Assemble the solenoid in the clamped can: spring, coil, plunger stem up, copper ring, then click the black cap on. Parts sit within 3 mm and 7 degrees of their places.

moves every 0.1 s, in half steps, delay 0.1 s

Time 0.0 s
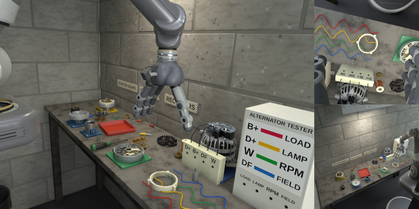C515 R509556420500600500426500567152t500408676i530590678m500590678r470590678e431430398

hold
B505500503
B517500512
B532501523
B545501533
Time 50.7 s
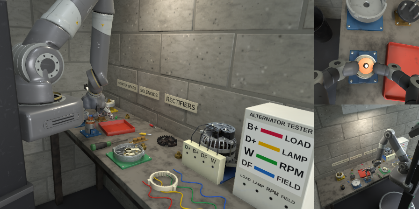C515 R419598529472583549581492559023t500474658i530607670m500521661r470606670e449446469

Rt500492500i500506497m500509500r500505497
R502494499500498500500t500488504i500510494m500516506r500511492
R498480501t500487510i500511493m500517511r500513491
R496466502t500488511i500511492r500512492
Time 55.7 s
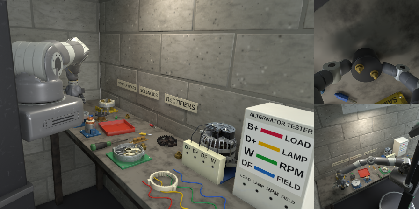C515 R373613607499599510494490599052t500461662i530625657m500536662r470625657e409515513

Rt500507504i500494505m500486498r500494505
Rt500515501i500493506m500478493r500493506
Rt500517498i500493506m500476490r500493506
Rt500518494i500492506m500477487r500492506
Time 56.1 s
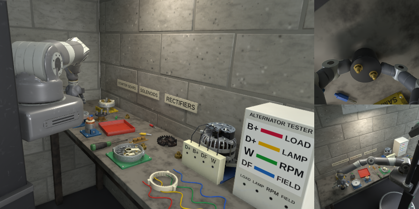C515 R373613607499599510494490599048t500461665i530620660m500533662r470621660e409515513

Rt500519491i500492506m500477488r500492506
Rt500519490i500492506m500478489r500492506
Ri500492505m500479491r500492505
R502498499i500492505r500492505
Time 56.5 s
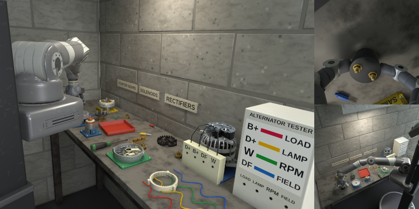C515 R373613607499599510493490599047t500462665i530611668m500532660r470611668e409515513

R502486499t500518492i500493504r500493504
R500470500t500517493i500493504r500493504
R500450500e510472498
R502436495i500495502r500495502e519462498
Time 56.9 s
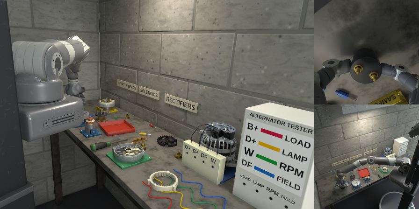C515 R373610608499599511494489599047t500462663i530603673m500533660r470603673e410513513

R509430487e529440491
R518434472i500497501r500497501e541430489
R527448454i500496501m500478492r500496501
R536464441
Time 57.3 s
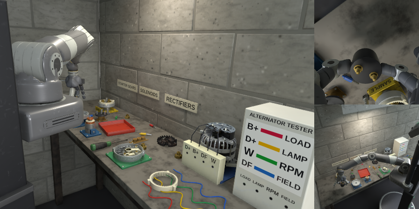C515 R375594603499599511493489599047t500462663i530597675m500533660r470597675e421496510

R546476423
R551484412
R556486407
R556486407e570438452
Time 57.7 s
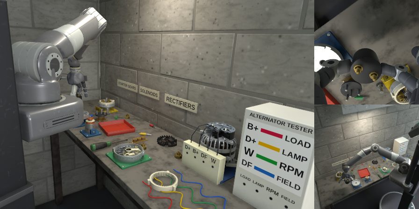C515 R384590589499599512493488599047t500462663i530594676m500533660r470594676e433482504

R554486408e564444448
R555488410e556446445
R557486409e550446441
R554486408e546448438
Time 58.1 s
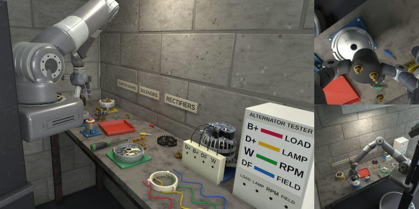C515 R396587568499599512493488599047t500462663i530594676m500533660r470594676e447468492

R554486408e541450437
R555486410e537452432
R555488410t500518492m500478493e533454429
R552490414e527458430
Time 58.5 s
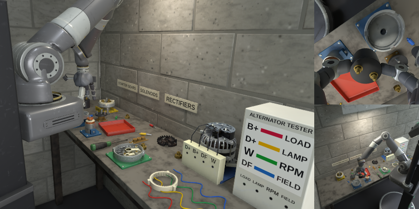C515 R410584546499599511494489599047t500462663i530594676m500533660r470594676e458454473

R547500425e519468442
R536512441e515482462
R521522466e510498489
R508526485e505508506
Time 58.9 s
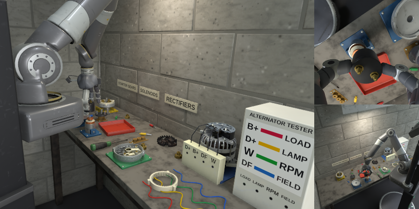C515 R419585531499599511493489599047t500463662i530594676m500534661r470594676e461449464

R503518496
hold
hold
hold
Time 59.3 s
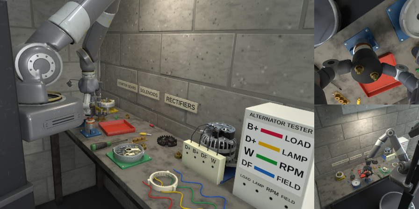C515 R420588530499599511493489599047t500463662i530594676m500534661r470594676e462450465

hold
R500502500
R500512500
R498524501499500503500
